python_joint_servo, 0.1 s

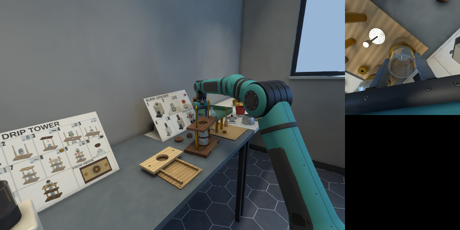R joints 43 28 68 0 84 6, 695 -598 87, 0 0 -100, 76 65 0, 49. Camera 263 397 443, 54 -79 -29, -83 -55 -6
arm.servo_j([0.756, 0.484, 1.186, -0.001, 1.463, 0.107])
arm.gripper.move(0.049)

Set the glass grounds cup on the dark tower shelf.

arm.servo_j([0.757, 0.487, 1.092, 0.000, 1.554, 0.106])
arm.gripper.move(0.040)
